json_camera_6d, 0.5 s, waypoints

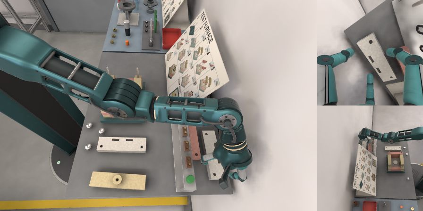R 216 193 535, 7 53 84, -52 -70 48, 86, tips 0 -51 153, 45 26 152, -44 26 153. Base. Camera 605, 5 -53 -85
{"arm": {"position": [0.216, 0.193, 0.535], "rotation": [-0.849, 0.477, -0.228, -0.524, -0.700, 0.485], "gripper": 0.086, "thumb": [0.000, -0.051, 0.153], "index": [0.045, 0.026, 0.152], "middle": [-0.044, 0.026, 0.153]}, "base": [0.000, 0.000, 0.000]}

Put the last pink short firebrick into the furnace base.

{"arm": {"position": [0.217, 0.215, 0.570], "rotation": [-0.849, 0.477, -0.228, -0.523, -0.701, 0.485], "gripper": 0.087, "thumb": [0.000, -0.051, 0.153], "index": [0.045, 0.026, 0.152], "middle": [-0.045, 0.026, 0.153]}, "base": [0.000, 0.000, 0.000]}
